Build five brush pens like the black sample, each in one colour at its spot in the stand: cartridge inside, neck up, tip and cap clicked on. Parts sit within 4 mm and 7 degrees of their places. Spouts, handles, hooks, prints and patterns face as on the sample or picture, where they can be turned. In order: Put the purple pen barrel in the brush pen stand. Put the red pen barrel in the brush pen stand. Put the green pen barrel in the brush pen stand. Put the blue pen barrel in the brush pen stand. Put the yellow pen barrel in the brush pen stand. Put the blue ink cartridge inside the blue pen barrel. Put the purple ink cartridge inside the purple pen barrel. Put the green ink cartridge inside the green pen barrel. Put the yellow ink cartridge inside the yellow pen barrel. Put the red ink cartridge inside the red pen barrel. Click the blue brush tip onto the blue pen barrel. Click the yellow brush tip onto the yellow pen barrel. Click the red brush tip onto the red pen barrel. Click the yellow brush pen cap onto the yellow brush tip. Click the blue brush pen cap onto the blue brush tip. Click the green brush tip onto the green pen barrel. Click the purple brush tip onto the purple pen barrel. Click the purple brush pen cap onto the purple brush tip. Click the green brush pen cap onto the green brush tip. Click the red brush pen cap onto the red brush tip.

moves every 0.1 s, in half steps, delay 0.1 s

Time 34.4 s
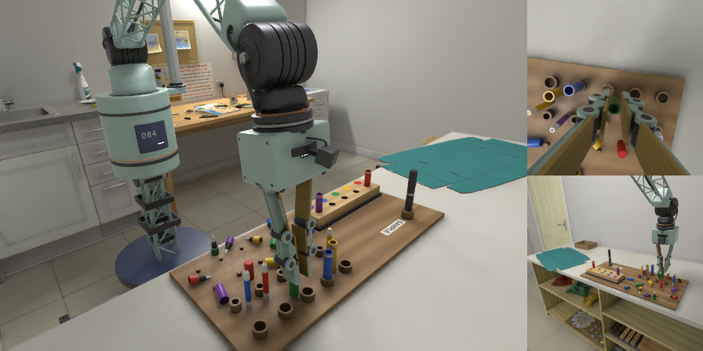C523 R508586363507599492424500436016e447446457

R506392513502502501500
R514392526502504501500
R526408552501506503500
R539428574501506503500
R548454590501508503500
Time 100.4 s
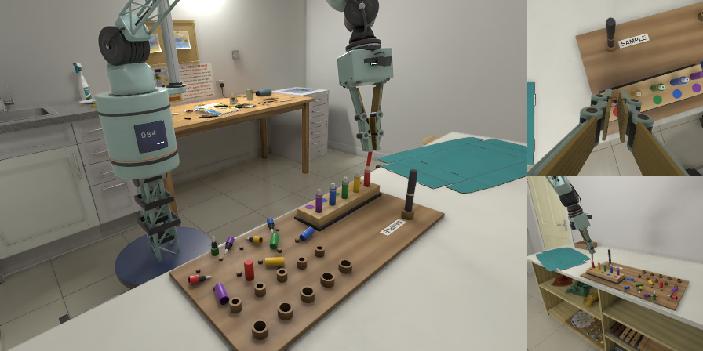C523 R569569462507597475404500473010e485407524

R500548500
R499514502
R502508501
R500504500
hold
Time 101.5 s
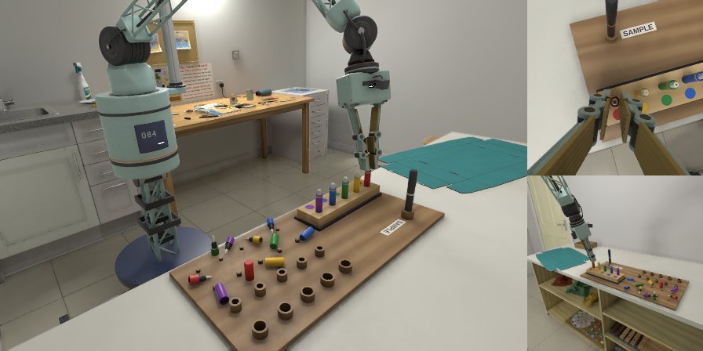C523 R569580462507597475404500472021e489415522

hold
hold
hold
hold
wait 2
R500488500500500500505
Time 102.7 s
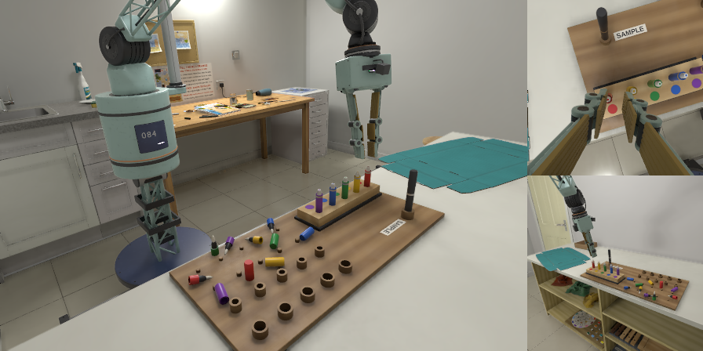C523 R565568459505598483403501474027e484409520

R414476450543506509500
R408496450543506509500
R408514450544506507500
R408522448544506507500
R408530448543506509500
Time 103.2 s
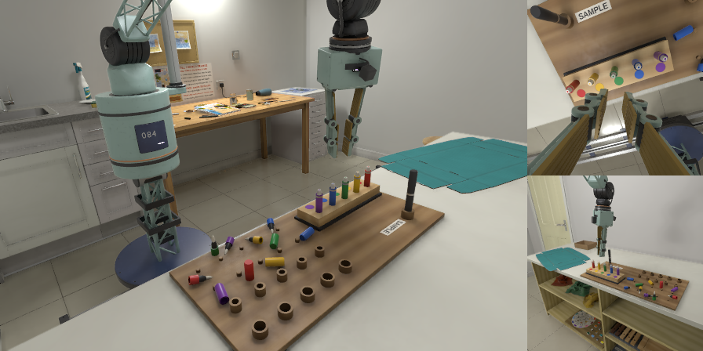C523 R545563449499599514402502479027e471412498

R410536448542504509500
R411542451542504509500
R411544453542506509500
R416550455542506509500
R419550458540506508500
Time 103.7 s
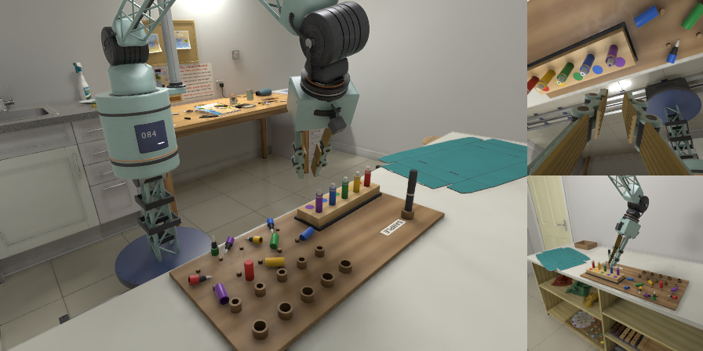C523 R521573434494586550401502485027e462436472

R425550460536504507500
R429550461533504508500
R434550465530504506500
R441552468519502505500
R453546477512500502500
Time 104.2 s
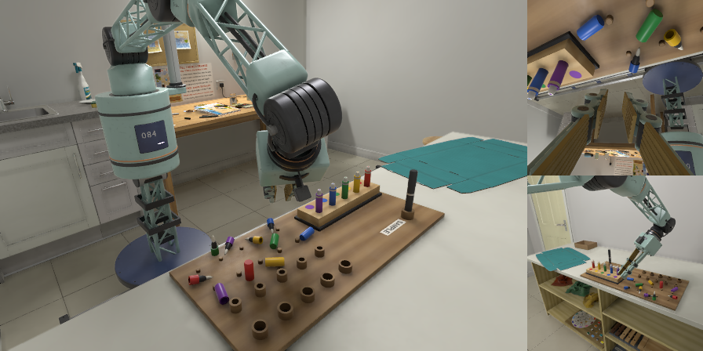C523 R505583425493570571401501489027e453471454

R472532488504500501500
R489520496
hold
hold
hold
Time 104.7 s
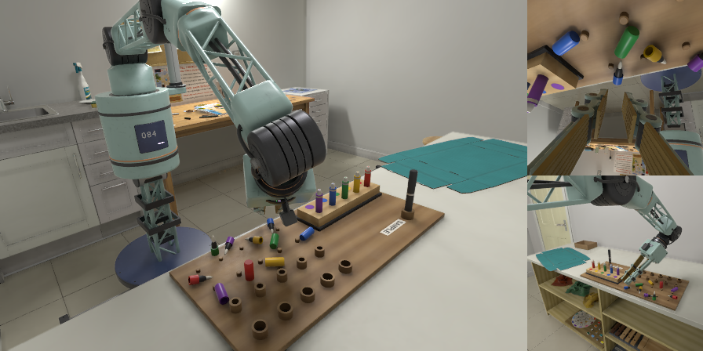C523 R498590422492567574401500489027e449482450

hold
R500512500
R500524500
R500538500
R498540499
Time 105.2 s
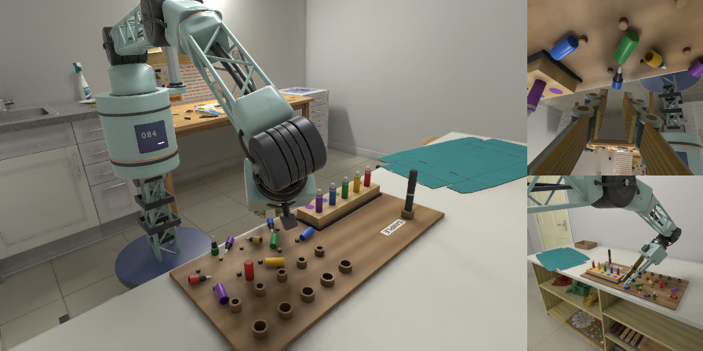C523 R498593422492567574401500489027e449484450

R500532500
R500518500
hold
hold
hold
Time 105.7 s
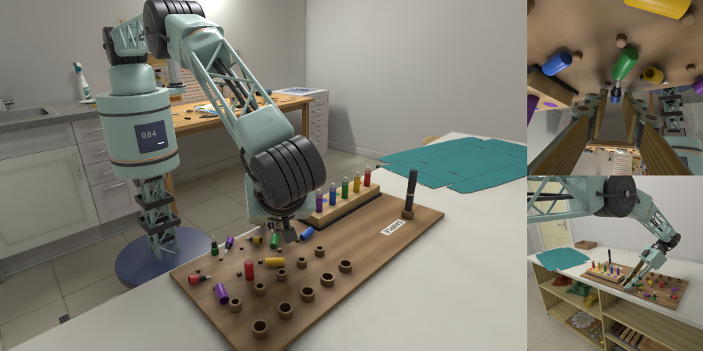C523 R498599422492567574401500489027e449490449

hold
R500500500500500500473
hold
hold
hold
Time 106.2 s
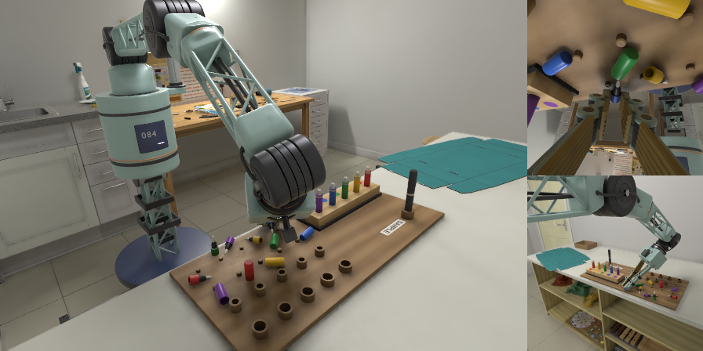C523 R498599422492567574401500489016e449490449

hold
hold
hold
hold
R500490500
R502478501496502499500
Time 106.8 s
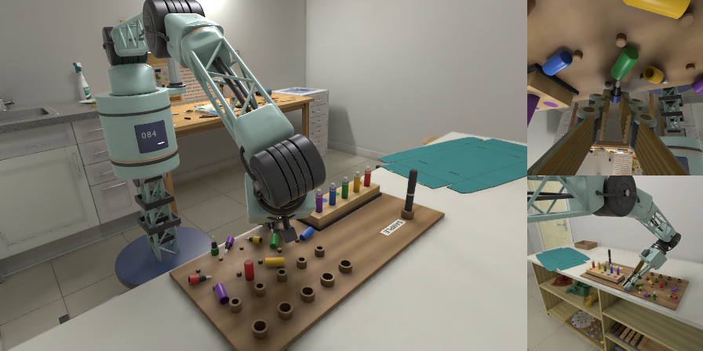C523 R498599422492567574401500489015e449490449

R508468503489502496500
R511464504479504493500
R515464505473504492500
R515466505467502490500
R517468506464500489500
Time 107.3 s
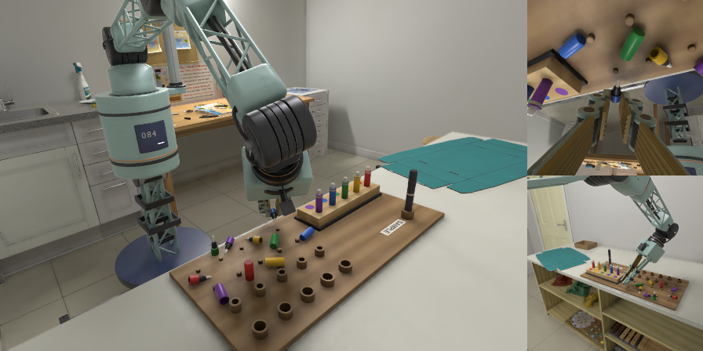C523 R501591423498576565400504492015e449468452

R519470507462498488500
R523470508460498488500
R524472511460496488500
R524472511460496488500
R524474511459494489500
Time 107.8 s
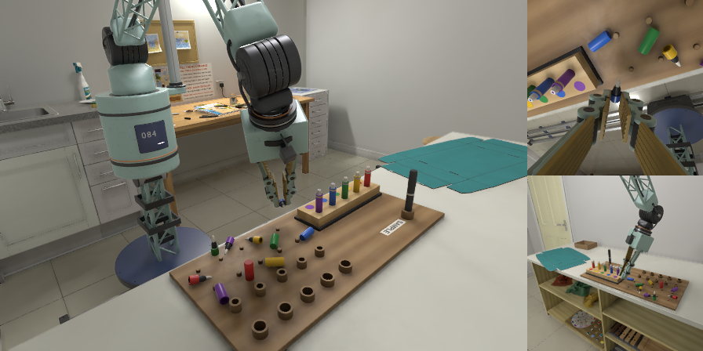C523 R506585426507592538402513487015e449432464

R524476509459494489500
R526478510460492488500
R526478510462492488500
R526480511462490488500
R528480512461490490500
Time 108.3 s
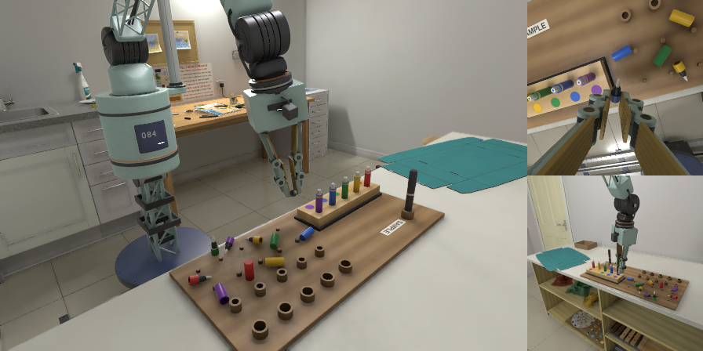C523 R512579428517598505404517476015e450407481

R528482512461490490500
R528482512462488488500
R528482512464488489500
R528484512464488489500
R531484515464488489500
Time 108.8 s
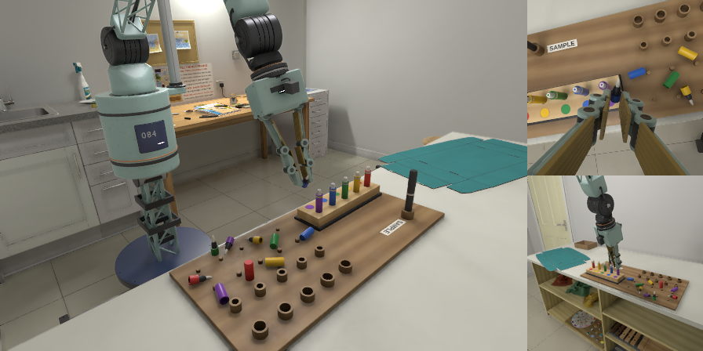C523 R519574431527593475409516461015e453395495

R529488515462486488500
R528486512462488488500
R529486513464488489500
R531488515464488489500
R532490516462486486500
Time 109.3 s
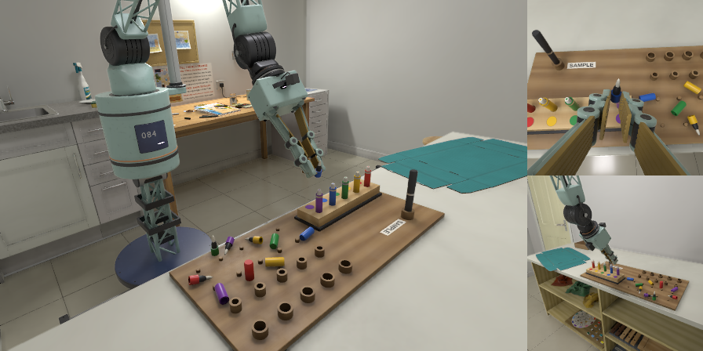C523 R526570435540578452416510446015e459394503

R534492517462486486500
R536496517462486486500
R531518513474490490500
R521544507485494495500
R509544503494498498500
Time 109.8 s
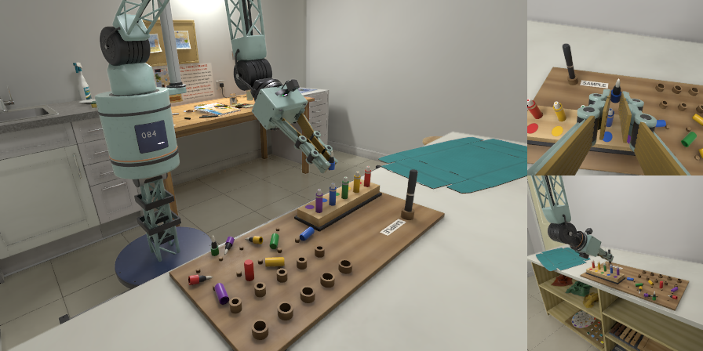C523 R534571439552559438423501436015e471404506

R504528501
hold
hold
hold
hold
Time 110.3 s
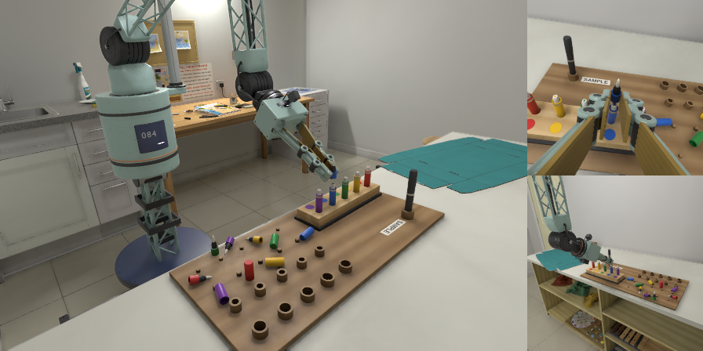C523 R535576440553557437423500436015e475411504

R499510497
R499516497
R500520500
R500518500
R500516500
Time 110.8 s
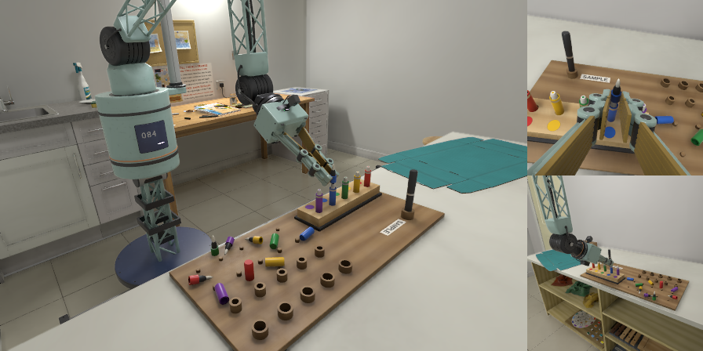C523 R535579440553557437423500436015e476413503

R500516500
R499514502
R500514500
R500514500501500503500
R500514500
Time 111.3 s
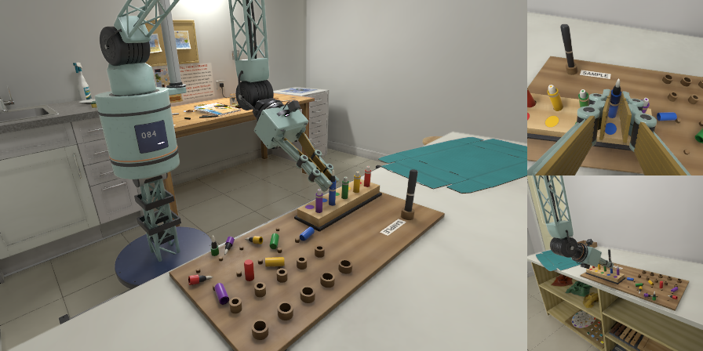C523 R535583439553557437423500436015e478417502

R500516500503500503500
R500518500
R498518499505500504500
hold
hold
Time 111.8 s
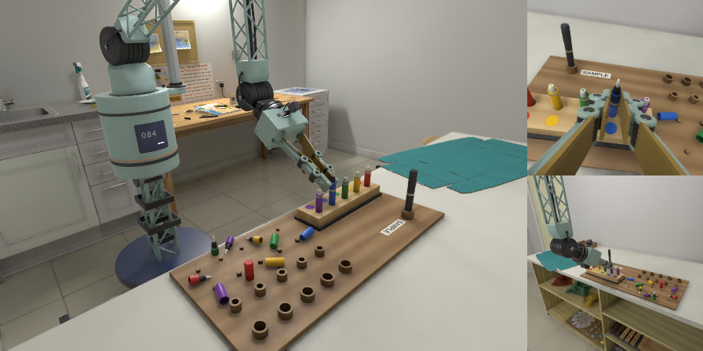C523 R535583440553557437423500436015e478418502

R500504500501500503500
R500490500500500500500
R501488498
hold
hold
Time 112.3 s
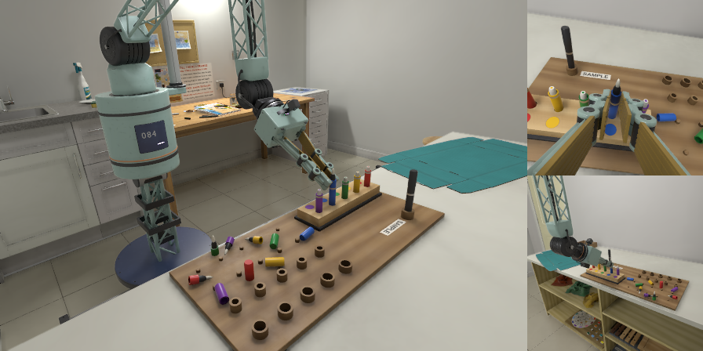C523 R535582440553557437423500436015e478416502

hold
hold
hold
R500506500
R500510500
R500508500
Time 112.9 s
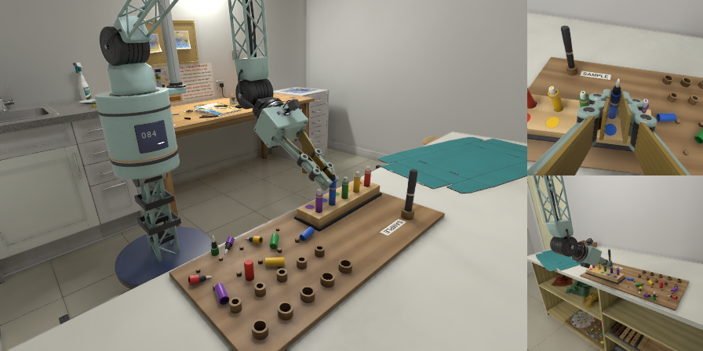C523 R535582439553557437423500436015e477416502

hold
hold
hold
R500500500500500500511
hold
hold
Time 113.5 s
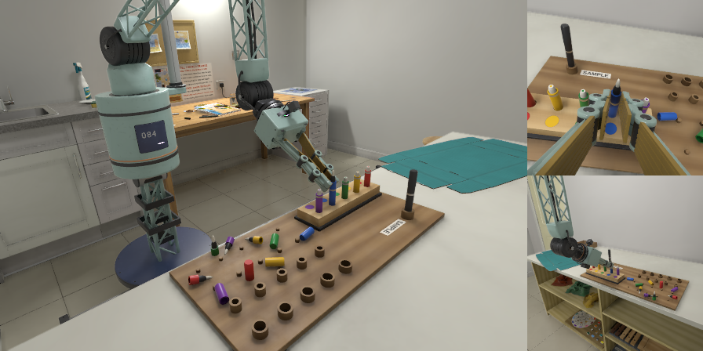C523 R535583439553557437423500436015e478417502

hold
hold
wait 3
R500486500
R500468500
R500436500
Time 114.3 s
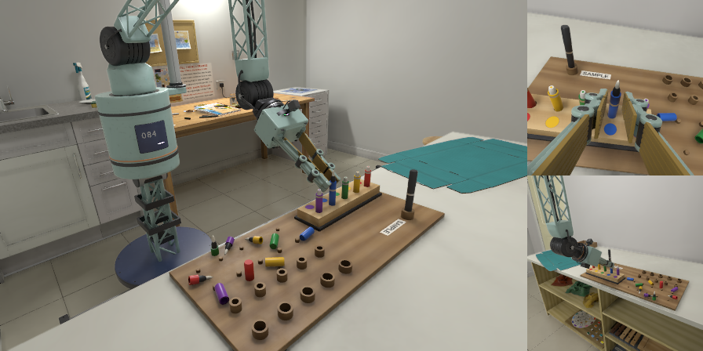C523 R535582439553557437423500436027e478417502

R496416499
R478416484500498500500
R457440467502494501500
R434486448504488499500
R419518443507482498500
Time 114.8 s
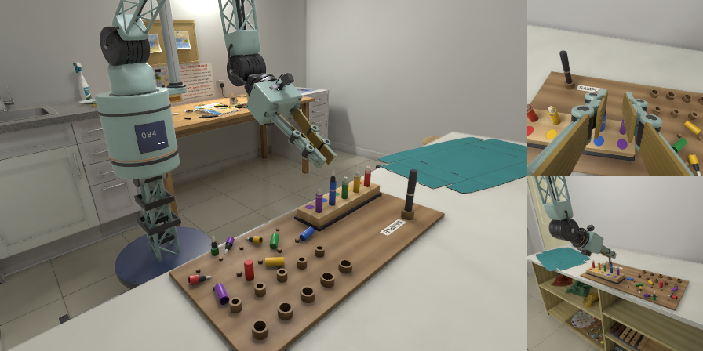C523 R531565437554557438424500435027e467401504

R412540436508480496500
R411548436508478495500
R410552438508478495500
R412556438508478496500
R414556439508478496500
